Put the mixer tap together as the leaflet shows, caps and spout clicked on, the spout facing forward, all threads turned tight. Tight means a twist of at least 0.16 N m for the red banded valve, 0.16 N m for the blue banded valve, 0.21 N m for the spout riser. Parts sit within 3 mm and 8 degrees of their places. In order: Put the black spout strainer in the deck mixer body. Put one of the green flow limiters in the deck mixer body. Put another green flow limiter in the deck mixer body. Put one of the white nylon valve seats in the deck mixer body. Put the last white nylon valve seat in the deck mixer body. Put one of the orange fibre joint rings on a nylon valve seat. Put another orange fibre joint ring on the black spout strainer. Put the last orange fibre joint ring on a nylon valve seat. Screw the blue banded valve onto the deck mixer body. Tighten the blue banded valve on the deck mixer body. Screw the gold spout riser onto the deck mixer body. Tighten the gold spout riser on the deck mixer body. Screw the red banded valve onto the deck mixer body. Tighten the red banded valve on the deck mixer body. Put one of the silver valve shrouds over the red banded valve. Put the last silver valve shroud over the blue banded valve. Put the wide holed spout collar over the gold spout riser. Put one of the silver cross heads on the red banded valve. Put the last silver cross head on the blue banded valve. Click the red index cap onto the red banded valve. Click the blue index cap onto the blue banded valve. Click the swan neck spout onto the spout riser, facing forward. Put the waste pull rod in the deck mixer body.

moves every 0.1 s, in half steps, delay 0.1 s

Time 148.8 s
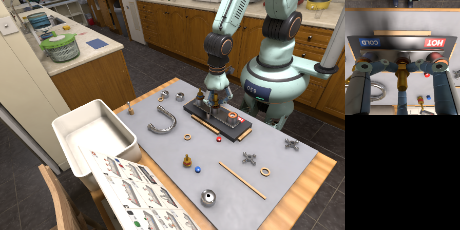C542 R528628406500600500517500401020t500482631i515508632m484509632e571497439

R500504500
hold
hold
hold
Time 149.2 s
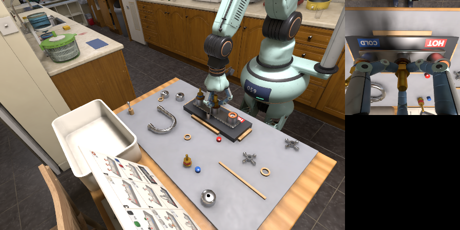C542 R528629406500600500517500401020t500482631i515508632m484509632e571497438

R500500500500544500500
R500500500500590500500
R500500500500604500500i485487487m518494488
R500500500500604500500
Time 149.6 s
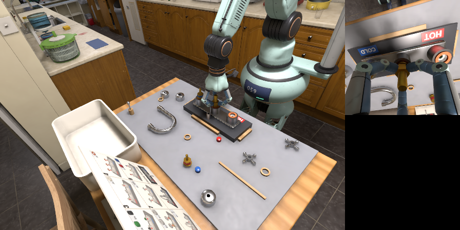C542 R528629406500600500474500403020t500482631i515508632m484509632e571497438

R500500500498606500500
R500500500498606500500
R500500500500604498500
R500500500500604498500
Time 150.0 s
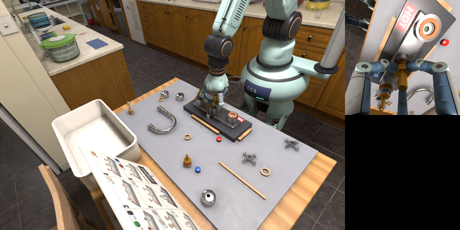C542 R528629406500600499412500452020t500482631i516508632m484509632e571497438

R500500500500606500500
R500500500500606500500
R500500502500604500500
R500500502500604500500
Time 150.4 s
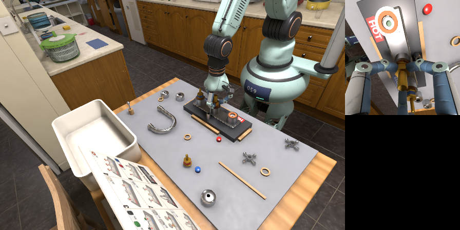C542 R528629406500600500405500530020t500482632i516508632m484509632e571497438

R500500500500604498500
R500500500500604498500
R500500502500606500500
R500500502500604500500
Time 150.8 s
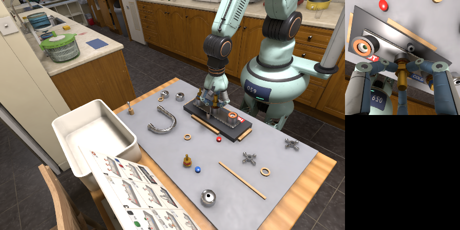C542 R528629406500600500455500589020t500482632i516507632m485509632e571497438

R500500500500606500500
R500500500500606500500
R500500502500604498500
R500500502498598498500t500512492m517494489
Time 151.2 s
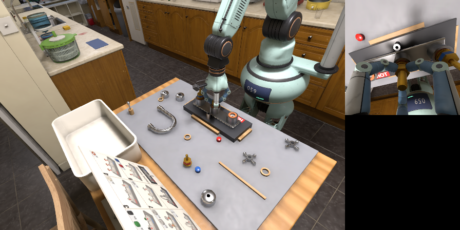C542 R528629406500600500533500594020t500481632i516507632m485509632e571497438

R500500502500560500500
R500500502500520500500
hold
hold
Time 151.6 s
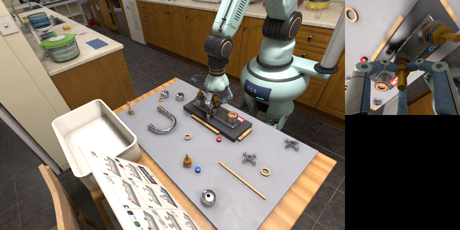C542 R528629406500600500565500576020t500481632i516507632m484509632e571497438

R500500502500496500500t500506496i491494494m509497495
R500500502500494500500t500501500i499500500m501500500
R500500502500494500500t500498500i502501500m498501500
R500500500500494500500t500496500i504502500m497502500
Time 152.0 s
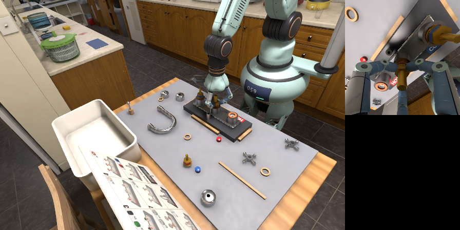C542 R528629406500600500564500577021t500481632i516508633m484509632e571497438

R500502500500492500500t500496500i504502500m497502500
R500500500500482500500t500497500m498502500
R500500500500446500500t500499500i502502500m498501500
R500500500500408500500i501502500
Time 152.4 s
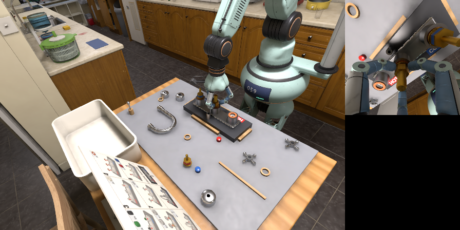C542 R528629407500600500545500589030t500476632i520510633m480511632e571497438

R500500500500392500500
R500500500500390502500
R500500500500386502500
R500500500500386500500
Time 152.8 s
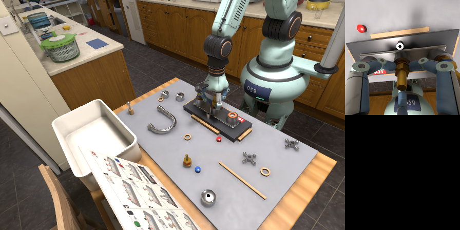C542 R528629407500600500474500597031t500476632i521511633m480512632e571497438

R500500500500388500500
R500500500500390500500
R500500500500388500500
R500500500500388500500
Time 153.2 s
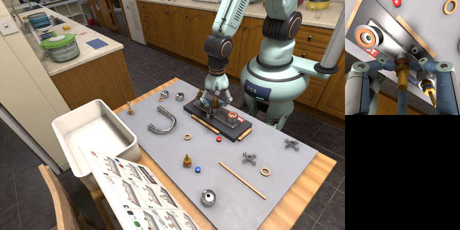C542 R528629406500600500410500543031t500476632i521512633m480512632e571497438

R500500500500388500500
R500500500500386502500
R500500500500388502500
R500500500500388500500
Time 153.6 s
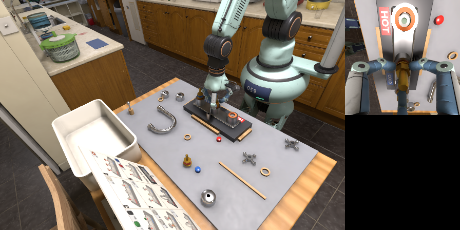C542 R528629407500600500408499460031t500476632i521512633m480512632e571497438

R500500500500386500500
R500500500500388500500
R500500500500390502500
R500500498500388502500
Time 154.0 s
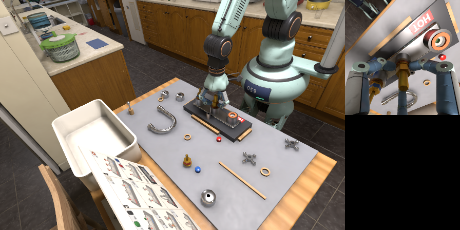C542 R528629407500600499471499404031t500476632i521512633m480512632e571497438

R500500498502388502500
R500500500502388500500
R500500500500390500500
R500500500500388502500
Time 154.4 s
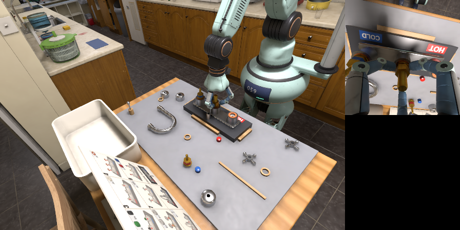C542 R528629406500600500553500415031t500476632i521512633m479512632e570497438

R500500500500386502500
R500500500500394500500
R500500502500436500500
R500500500500478500500
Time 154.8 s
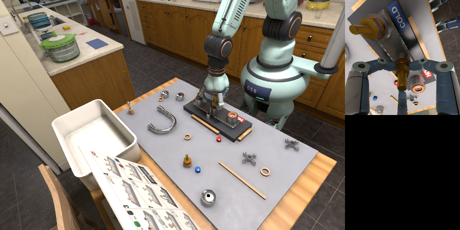C542 R528629406500600500598500478031t500476632i521512633m480512632e571497438

R500500500
hold
Rt500505500i495498500m504498500
hold
Rt500504500i495498500m504498500
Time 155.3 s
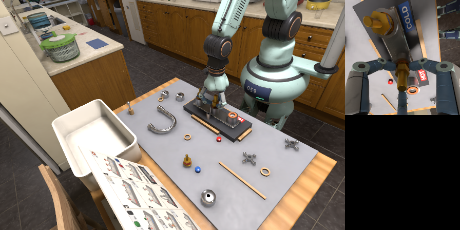C542 R528629406500600500598500482027t500479632i519511633m481511632e570497438

Rt500499500i495497500m504498500
Ri500499500m501500500
Rt500505497i493495495m508496495
Rt500511494i485492489m515492489
Ri485492489m515492489
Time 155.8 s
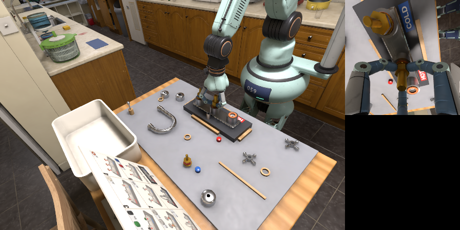C542 R528629406500600500598500482021t500481632i515508632m484509632e570497438

R500500500500508500500m514492490
R500500500500548500500
R500498500500592500500
R500500500500610500500t500509494i486491489m515492489
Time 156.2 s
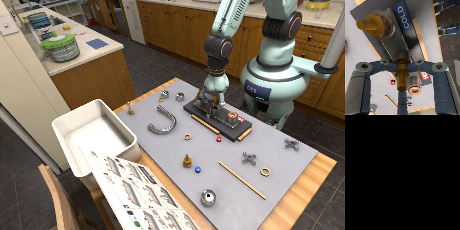C542 R528629406500600500591500458020t500482631i515509632m484509632e571497438

R500500500500614498500t500511493i484490487m517491487
R500498500500616498500t500512492i482489485m519490485
R498498500500614500500t500513491i481489484m520489484
R498500502500614500500
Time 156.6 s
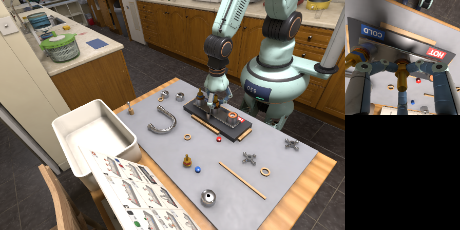C542 R528629406500600500515500401020t500482631i515509632m484509632e571497438

R500498502498614500500
R500498502498614498500
R500498502498614498500
R500498502500614498500
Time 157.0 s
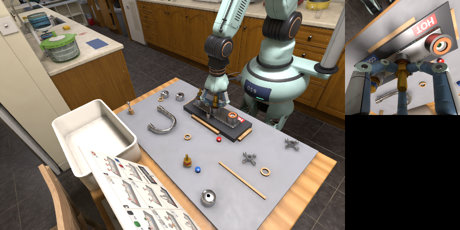C542 R528629406500600500442500418020t500482631i514509632m484509632e571497438

R500498502500614498500
R500498502500614500500
R500498504500614500500
R500498504498614498500
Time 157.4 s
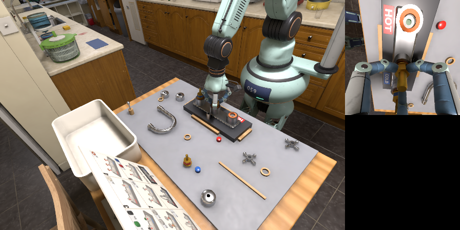C542 R528629406500600500400500502020t500482631i514509632m484509632e570497438

R502498504498614498500
R502498502500616500500
R502498502500614500500i482488484m520491484
R502498502500614500500
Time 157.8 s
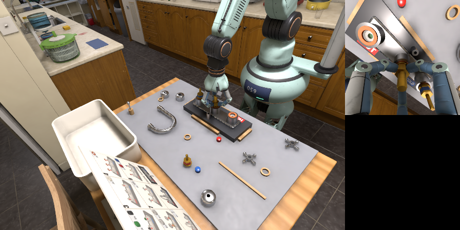C542 R528629406500600500430500571020t500482631i514509632m484509632e570497438

R502498502500614500500
R502498502498614500500
R502498502498616500500
R502498500500616498500
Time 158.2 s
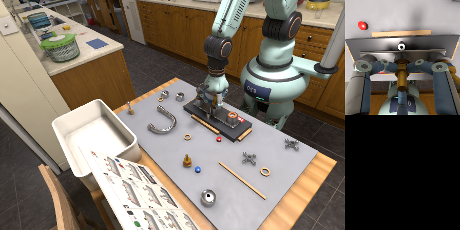C542 R528629406500600499510501600020t500482631i514509632m484509632e570497438

R502498500500606498500
R502498500500566500500
hold
hold
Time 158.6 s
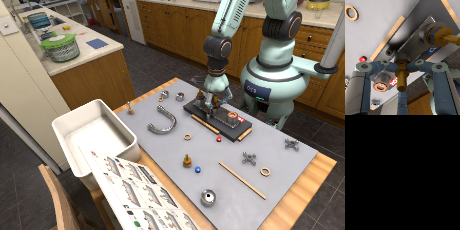C542 R528629406500600500566500575020t500482631i515509632m484509632e570497438

hold
R502498500500498500500t500507496i490493493m511495493
R502498500500496500500t500499500i499500500m501500500
R502498500500494500500t500498500i502501500m498501500
R502500500500494500500t500496500i503502500m496502500
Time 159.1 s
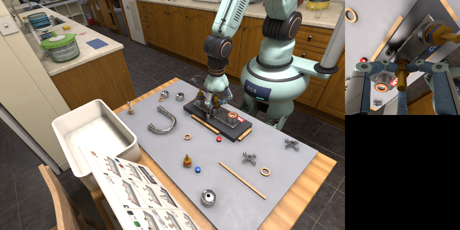C542 R528629406500600500565500576022t500480632i515509633m483509632e570497438

R500500500500492500500t500496500i503502500
R500500500500482500500
R500500500500446500500t500499500i503502500m499501500
R500500500500408500500
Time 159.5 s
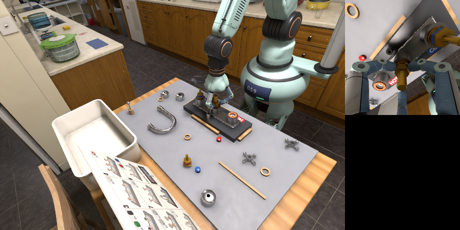C542 R528629406500600500546500589030t500476632i519511633m480511632e570497438

R500500500500392500500t500500501
R500500500500388502500i501500500
R500500500500388502500
R500500500500388500500
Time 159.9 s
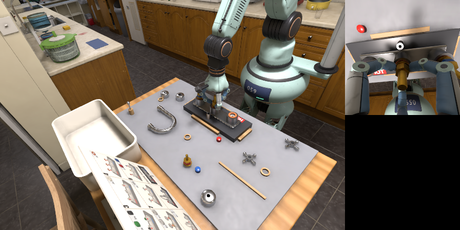C542 R528629406500600500475500597031t500476633i520512633m480511632e571497438

R500500500500388500500
R498500500500390500500
R500500500500388500500
R500500500500388500500
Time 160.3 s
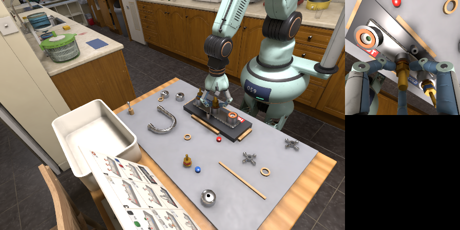C542 R528629406500600500406500535031t500476633i521512633m480511632e570497438

R500500500500388502500
R500500500500390502500
R500500500500388500500
R500500500500386500500
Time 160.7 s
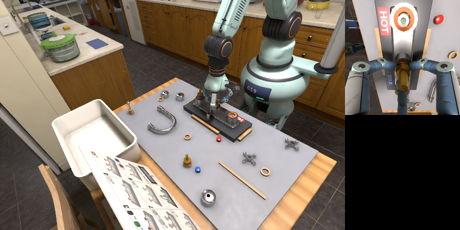C542 R528629406500600500408499461031t500476633i521512633m480511632e570497438

R500500500500388500500
R500500500500390502500
R500500500500388502500
R500500500502388500500
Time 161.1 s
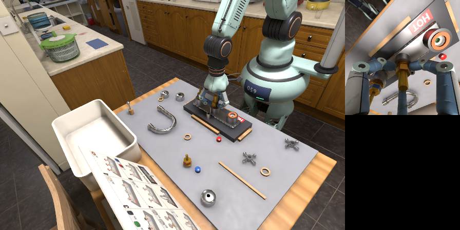C542 R528629406500600499480499402031t500476633i521512633m480511632e570497438

R500500500502388500500
R500500500500388502500
R500500500500388502500
R500500500500388500500
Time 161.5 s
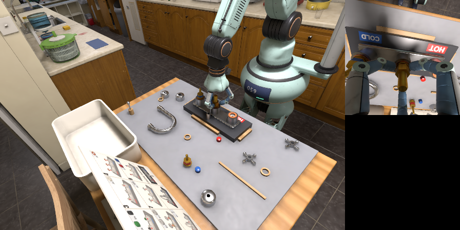C542 R528629406500600500552500415031t500476633i521512633m480511632e570497438

R500500500500388500500
R500500500500396502500
R500500500500434502500
hold
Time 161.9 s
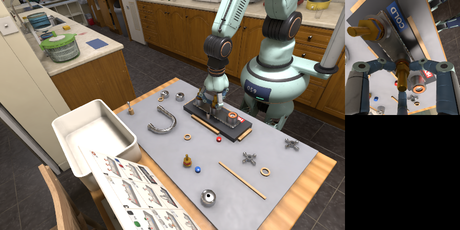C542 R528629406500600499597500477031t500476633i521512633m480511632e570497438

hold
hold
Rt500505500i496497500m504498500
hold
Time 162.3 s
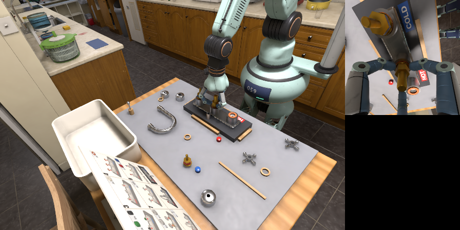C542 R528629406500600499598500480029t500477633i520511633m480511632e570497438

Rt500505500i495497500m504498500
Rt500501500i495498500m502499500
Rt500498500i495498500m499500500
Rt500505496i493496495m508496495
Rt500510493i487493489m514492490
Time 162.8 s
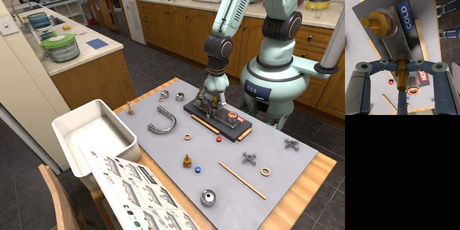C542 R528629407500600499598500480022t500480632i515508633m483510632e571497438

Rt500511493i486492488m515492489
R500498500500526500500m514492491
R500498500500572498500t500509495i487492490
R500498500500602498500
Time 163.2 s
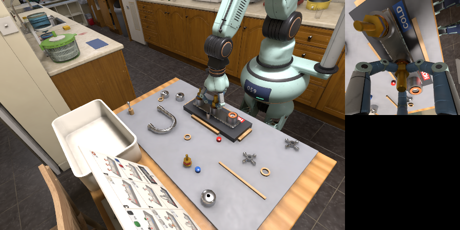C542 R528629406500600500585500447020t500482632i515508632m484509632e570497438

R500498500500612500500t500510494i486492489m515492490
R498498500500612500500t500512493i484491487m517490488
R498498500500614498500t500513492i482490485m519489486
R498498500500614498500t500513491i481489483m520489484
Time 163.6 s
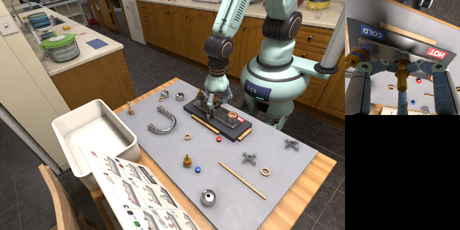C542 R528629406500600500515500401020t500482632i515509632m484509632e570497438

R498498500500614500500
R498498502498614500500
R498498502498614498500
R500498502500614498500
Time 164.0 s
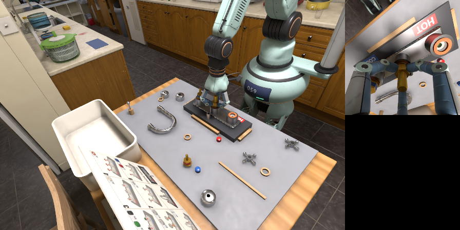C542 R528629406500600500442500418020t500482632i515509632m484509632e570497438

R500498502500614498500
R500498502498616500500
R500498504500616500500
R500498504500614498500
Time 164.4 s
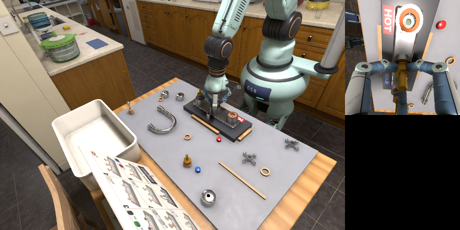C542 R528629406500600500400500492020t500482632i515509632m484509632e570497438

R500498504498614498500
R502498504498614500500
R502498502500614500500
R502498502500614498500
